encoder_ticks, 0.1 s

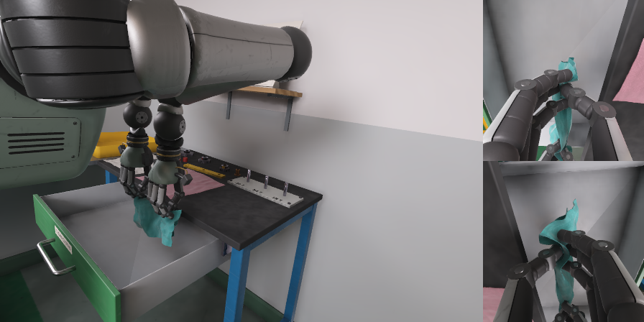R joints 101 9 -108 125 -70 -1 23, 335 -7 830, 0 0 -100, -100 -2 0, 1, tips 0 -10 145, 23 1 145, 0 9 148, -23 -2 145. L joints 105 34 -116 139 -70 -5 11, 335 149 831, 0 1 -100, 100 -1 0, 0, tips 0 5 145, 23 2 144, 0 -11 148, -23 4 144. Torso joints 665. Base. Camera -30 -536 1153, 76 60 -25, 64 -76 11
3198,2152,815,3475,1250,2038,2310,1,0,-10,145,23,1,145,0,9,148,-23,-2,145,3237,2434,733,3630,1250,1992,2176,0,0,5,145,23,2,144,0,-11,148,-23,4,144,665,0,0,2048

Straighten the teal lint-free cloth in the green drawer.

3202,2194,808,3503,1249,2032,2300,0,0,3,139,23,-1,144,0,-1,144,-23,-4,144,3231,2392,750,3613,1249,2002,2204,0,0,-7,138,23,2,144,0,1,144,-23,5,143,665,0,0,2048
